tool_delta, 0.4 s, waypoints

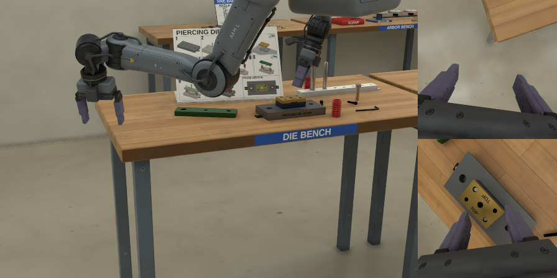R 313 460 1939, -35 93 -15, 27 25 93, 59. L -302 449 1494, 6 97 24, 98 -1 -19, 94. Base. Camera 566, 0 32 95, 100 1 0

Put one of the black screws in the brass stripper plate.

R493517488502496572467 L500500500 B500500500
